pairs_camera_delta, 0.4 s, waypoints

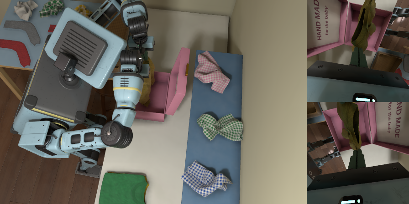R -58 -100 1475, 16 36 92, 98 5 -19, 2. L -39 -213 1534, 14 54 83, -98 -6 21, 2. Base. Camera 2399, -1 -44 -90

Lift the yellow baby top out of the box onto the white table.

R: position x=+0 y=+0 z=+0 grip=-1 | L: position x=+0 y=+0 z=+0 grip=-1 | base forward=+0 left=+0 turn_left=+0.0
